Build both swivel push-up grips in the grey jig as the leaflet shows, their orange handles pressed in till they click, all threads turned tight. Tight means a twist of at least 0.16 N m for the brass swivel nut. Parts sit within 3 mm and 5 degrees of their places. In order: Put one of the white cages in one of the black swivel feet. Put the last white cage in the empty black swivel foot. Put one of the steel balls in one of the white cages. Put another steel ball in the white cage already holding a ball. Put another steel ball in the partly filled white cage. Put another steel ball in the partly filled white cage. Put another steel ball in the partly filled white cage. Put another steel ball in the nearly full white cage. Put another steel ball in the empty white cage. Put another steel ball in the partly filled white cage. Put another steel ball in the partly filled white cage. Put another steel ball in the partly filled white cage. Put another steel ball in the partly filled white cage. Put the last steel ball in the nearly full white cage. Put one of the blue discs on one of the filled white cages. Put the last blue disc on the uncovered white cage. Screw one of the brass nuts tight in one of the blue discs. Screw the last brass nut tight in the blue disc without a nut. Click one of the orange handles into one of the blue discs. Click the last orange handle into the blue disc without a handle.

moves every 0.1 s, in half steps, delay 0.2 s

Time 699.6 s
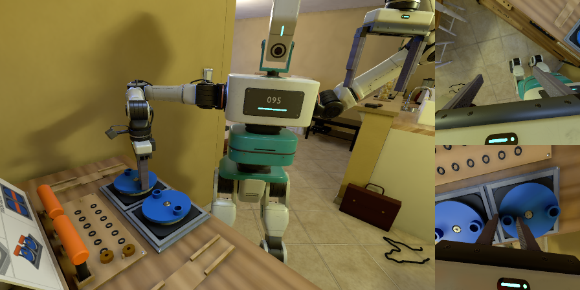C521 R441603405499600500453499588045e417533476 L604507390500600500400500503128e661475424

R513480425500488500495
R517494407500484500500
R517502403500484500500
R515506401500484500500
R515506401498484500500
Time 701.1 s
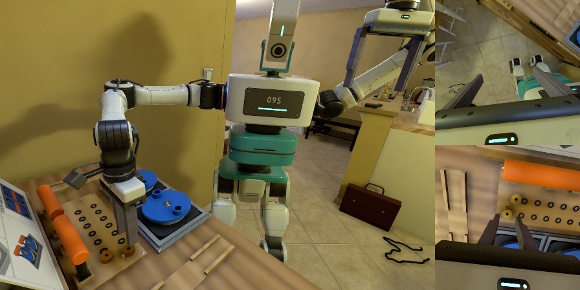C521 R451603346500600501425500566040e424527415 L604507390500600500400500503128e661475424

hold
hold
R498520502
R498538502e500506496
R500542500e502506496
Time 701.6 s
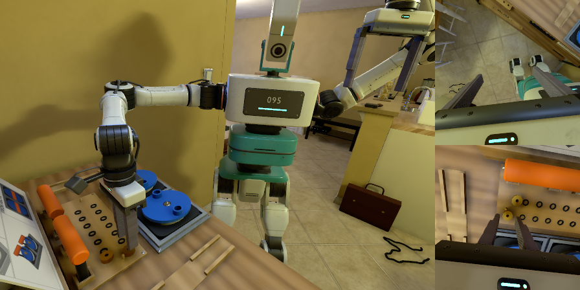C521 R451605345500600500425500566040e424528415 L604507390500600500400500503128e661475424

R502532498500500500480
R500520500
hold
hold
hold
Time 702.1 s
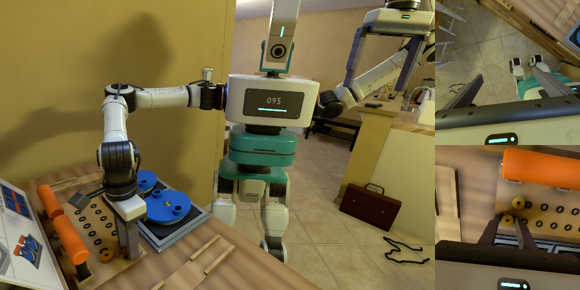C521 R451614346500600500425500566039e424530414 L604507390500600500400500503128e661475424

hold
R500494500
R500476500500498500500
R502454502500492500500
R503432508500470500500
R508420517500450500500
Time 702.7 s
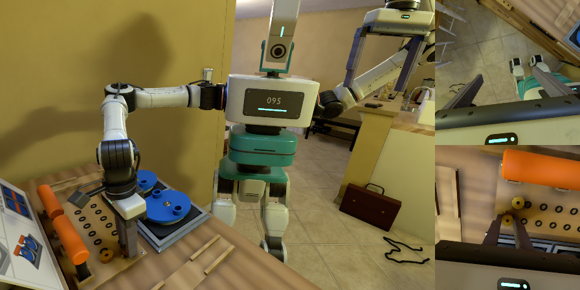C521 R451612346500600500425500566029e424530414 L604507390500600500400500503128e661475424

R516426538500440500500
R527442562502436500500
R533462576502436498500
R536480585502436498500
R536492585502440500500
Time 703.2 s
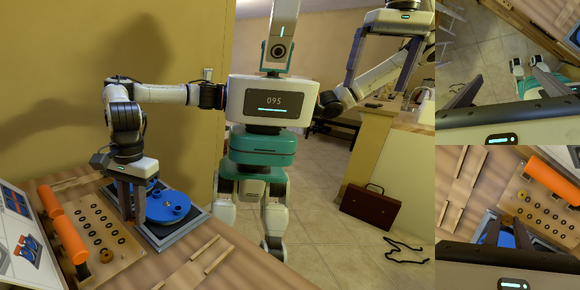C521 R455593354500600499404500527029e421525422 L604507390500600500400500503128e661475424

R535496577502444500500
R529496566502452500500
R524496555502460498500
R519498544502470498500
R516498532502478500500
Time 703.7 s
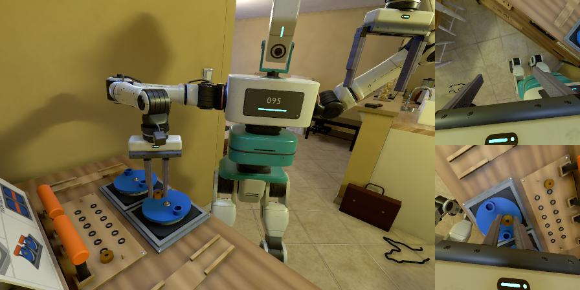C521 R464590375499600499404499473029e416526433 L604507390500600500400500503128e661475424

R508498517502488500500
hold
R500500500
hold
R500504500
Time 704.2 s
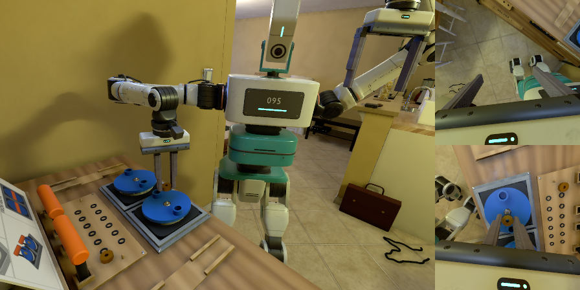C521 R467589382500600500410500456029e415526437 L604507390500600500400500503128e661475424

R500520500
R500536500
R502542500
R500540500498500500500
R500532500e500498502 Le500500502
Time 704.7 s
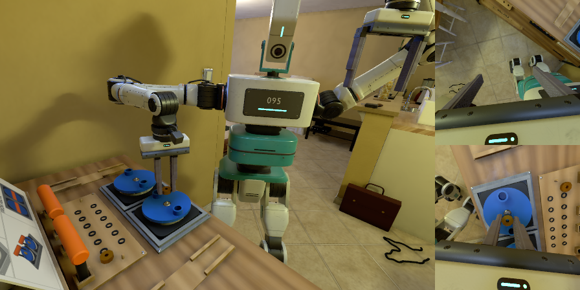C521 R467594382500600501410500456029e415527436 L604507390500600500400500503128e661475424

R500522500
R500514498
R500512500
hold
hold
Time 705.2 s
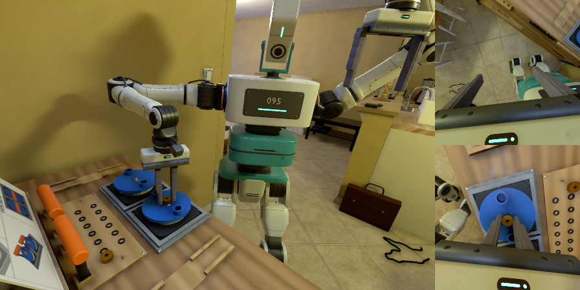C521 R467602382500600500410500456029e415528436 L604507390500600500400500503128e661475424

hold
R500504500500548500500
R500504500500596500500
R500504500500614500500
R500504500500616500500
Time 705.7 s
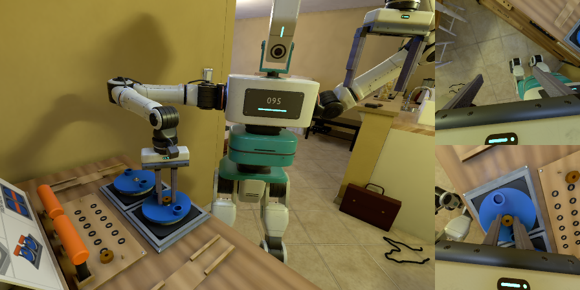C521 R467602382500600500402500479029e415528436 L604507390500600500400500503128e661475424

R500504500500616500500
R500504500500616500500
R500504500500616500500e502498500
R500504500500616500500
R500504500500616500500
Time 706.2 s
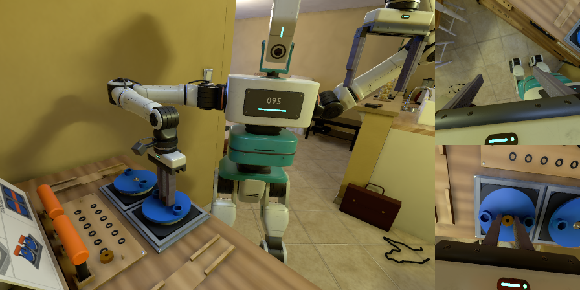C521 R467602382500600500436500576029e415529436 L604507390500600500400500503128e661475424

R500504500500616500500
R500504500500616500500
R500504500500616500500e500496500 Le500502500
R500504500500616500500
R500504500500616500500
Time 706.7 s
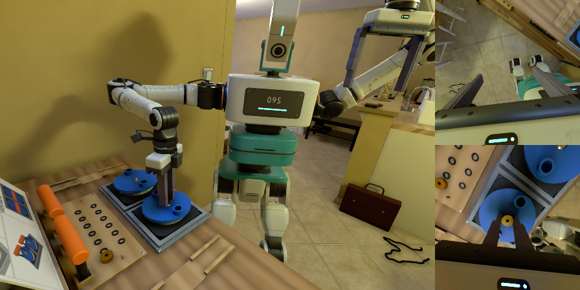C521 R467602382500600500537500593029e415529436 L604507390500600500400500503128e661475424

R500504502500616500500
R500504502500616500500
R500502502500616500500
R500502502500616500500e500496500 Le500502500
R500502502500616500500
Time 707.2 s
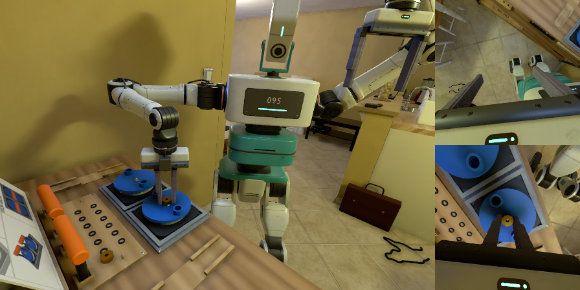C521 R467602382500600500599500510029e415529436 L604507390500600500400500503128e661475424

R500502500500616500500
R500502500500616500500
R500502500500616500500
R502502500500614500500 L500500500
R502502500500614500500
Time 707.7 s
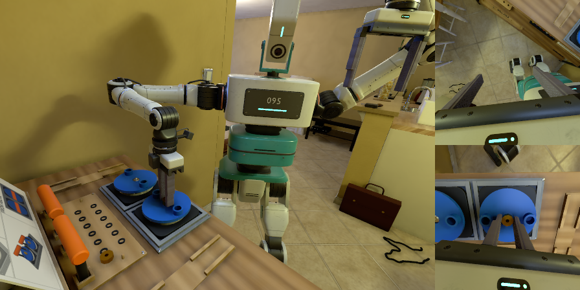C521 R467602382500600500555500416029e415528436 L604507390500600500400500503128e661475424

R502502500500616500500e500494500 Le500500502
R500502500500608498500
R500502500500566498500
R500502500500524500500
hold
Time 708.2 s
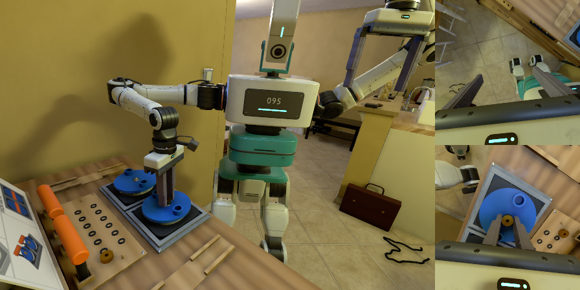C521 R467602382500600500458500409029e415528437 L605507390500600500400500503128e661475425

hold
R500502500500498500510
R500502500500498500509
hold
hold
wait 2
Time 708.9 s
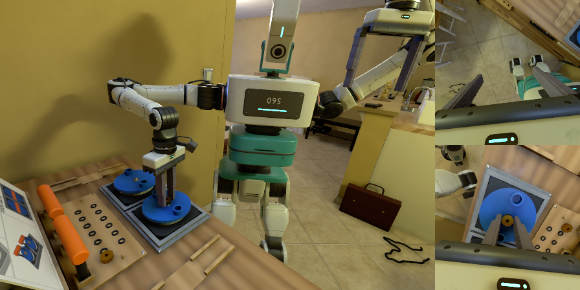C521 R467602382500600500454500411038e415528437 L604507390500600500400500503128e661475425

R500500500500492500500
R500500500500450500500
R500500500500406500500
R500500500500386500500
R500500500500382500500
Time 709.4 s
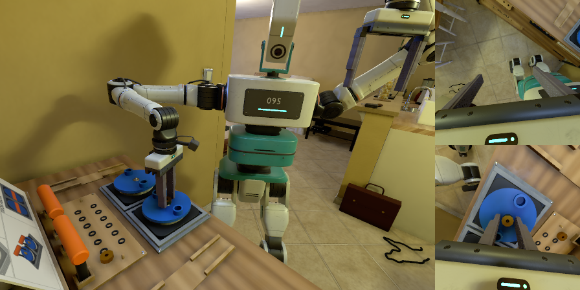C521 R467602382500600500478500402038e415528437 L604507390500600500400500503128e661475425

R500500498500380500500
R500500500500380500500e500494500
R500500500500382500500
R500500500500382500500
R500500500500382500500
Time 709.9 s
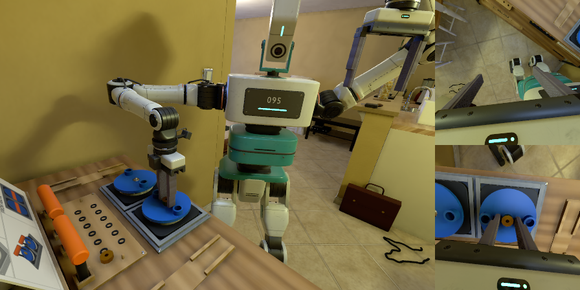C521 R467602382500600500578500438038e415528436 L604507390500600500400500503128e661475425

R500498500500382498500
R500500500500382498500
R500500500500382500500
R500500500498380500500e500494500 Le500502500
R500500500500380500500
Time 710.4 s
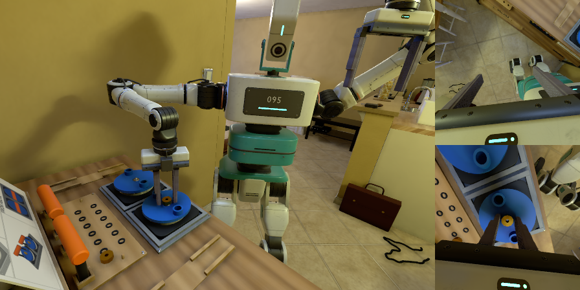C521 R467602382500600500590500543038e415529436 L604507390500600500400500503128e662474425

R500498500500382500500
R500500500500382500500
R500500500500382500500
R500500500500382500500
R500500500500380500500
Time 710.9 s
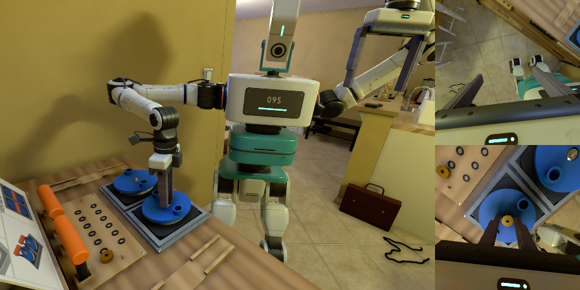C521 R467602382500600500500500600038e415528436 L604507390500600500400500503128e661475424

R500500502500380500500e500494500 Le500502500
R500500500500382500500
R500498498500390500482
R500500500502432500500
R500500500500476500500
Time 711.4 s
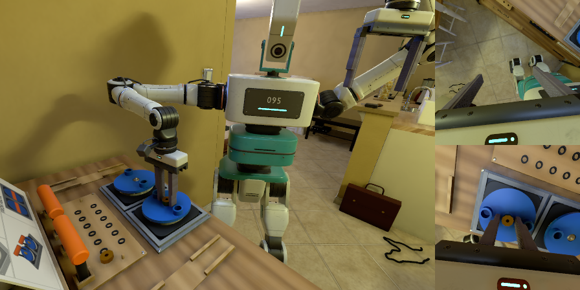C521 R467602382500600499410501544038e415528437 L605507390500600500400500503128e661475424

R500500500
hold
hold
R500500500500508500500
R500500500500550500500
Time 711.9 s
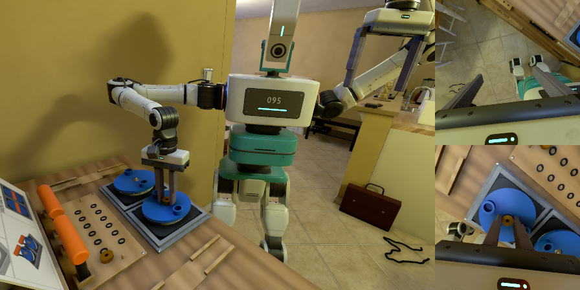C521 R467602382500600500403500525028e415528437 L604507390500600500400500503128e661475424

R500500500500594500500
R500500500500614500500
R500500500500618500500
R500500500500620500500e500494498 Le500502500
R500500500500620500500
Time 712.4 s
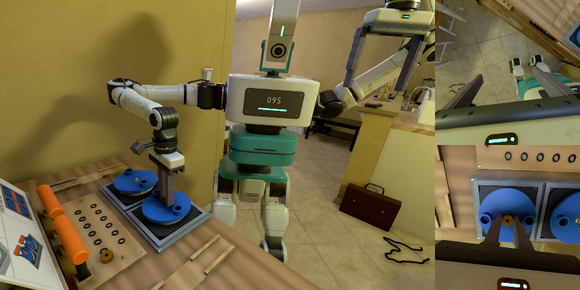C521 R467602382500600500442500581028e415529436 L604507390500600500400500503128e661475424

R500500500500618500500
R500500500500618500500
R500500500500620500500
R500500500500620500500
R500500500500618500500
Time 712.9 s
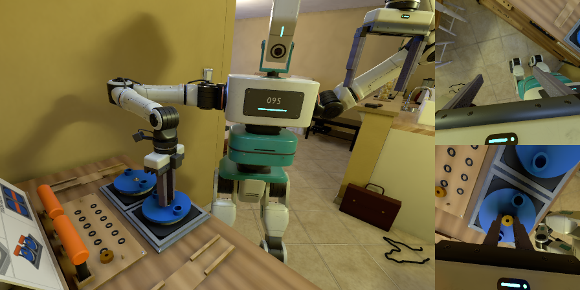C521 R467602382500600500548500588028e415528436 L604507390500600500400500503128e661475424

R500500502500618500500e500494500 Le500502500
R500500502500618500500
R500500500500618500500
R500500500500620500500
R500500500500620500500
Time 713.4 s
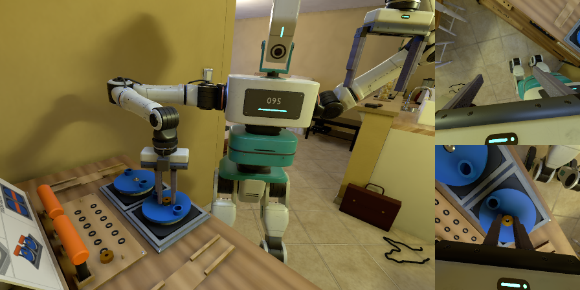C521 R467602382500600500600500495028e415528436 L604507390500600500400500503128e661475424

R500500500500618500500
R500500500500618500500
R500500500500620500500e500498500
R500500500500620500500
R500500500500618500500
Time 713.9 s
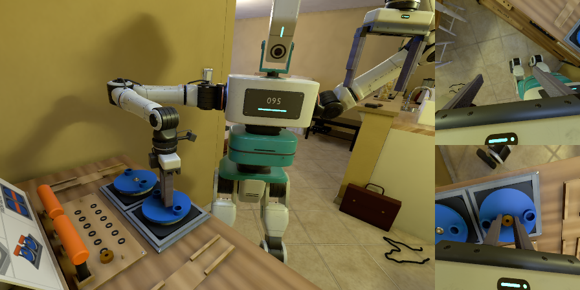C521 R467602382500600500538500408028e415529436 L604507390500600500400500503128e661475424

R500500500500610500500
R500500500500570500500
hold
hold
R500500500500500500500
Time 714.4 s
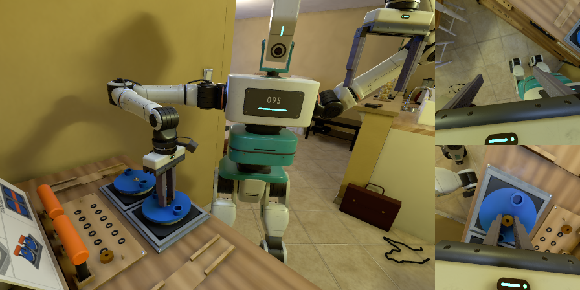C521 R467602382500600500454500411028e415529436 L604507390500600500400500503128e661475424

R500500500500500500510
hold
hold
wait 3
R500500500500492500500
R500500500500450500500e500492500 Le500502500
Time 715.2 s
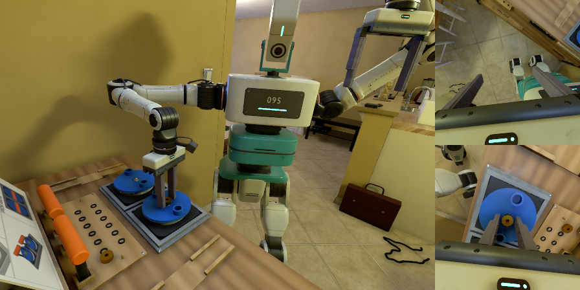C521 R467602382500600500454500411038e415529436 L604507390500600500400500503128e661475424

R500500500500406500500
R500500500500386500500
R500502500500382500500
R500500500500382500500
R500500500500382500500
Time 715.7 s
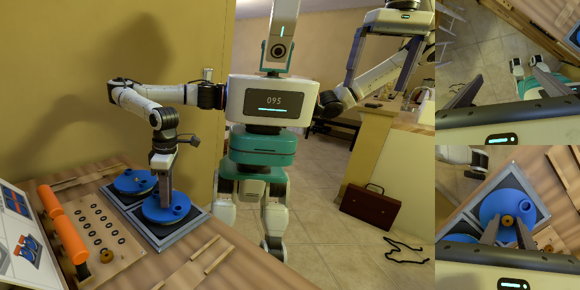C521 R467602382500600500511500401038e415528436 L605507390500600500400500503128e661475424

R500500500500380500500
R500500500500380498500e500494502 Le500502500
R500500500500382498500
R500500500498382500500
R500500500500382500500
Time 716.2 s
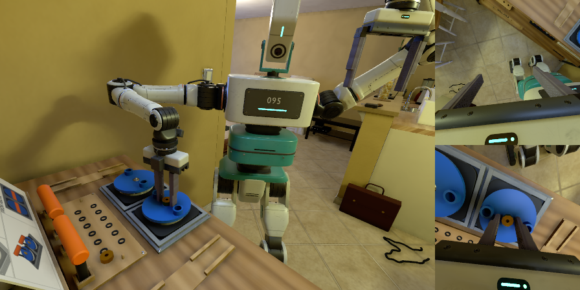C521 R467602382500600500594500467038e415528436 L604507390500600500400500503128e661475424

R500500500500382500500
R500500500500380500500
R500500500500380500500
R500500500500382500500e500494500 Le500500500
R500500500500382500500
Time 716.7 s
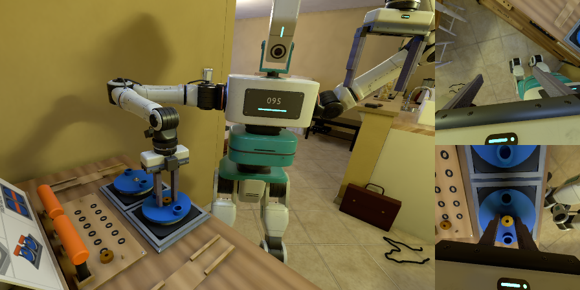C521 R467602382500600500571500571038e415529436 L604507390500600500400500503128e661475424

R500498500500382500500
R500500502500382500500
R500500500500382500500
R500502500500380500500
R500500498500380500500
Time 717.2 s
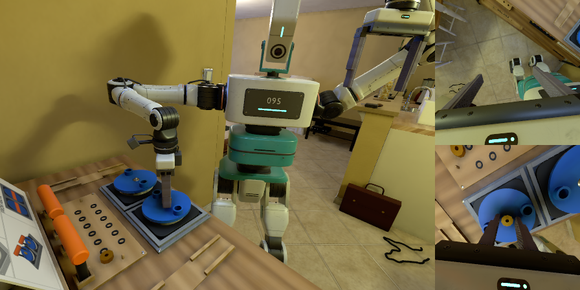C521 R467602382500600500467500594038e415528437 L604507390500600500400500503128e661475424

R500500498500390500482e500494496 Le500500500
R500500500502432500500
R500500500500476500500
hold
R500500502500508500500
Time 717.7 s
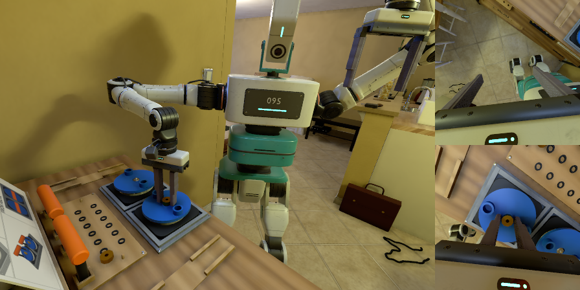C521 R467602382500600500404500526027e415528436 L604507390500600500400500503128e661475424

R500500502500550500500
R500500502500596500490
R500500502502614500500
R500500500502618500500
R500500500500620500500
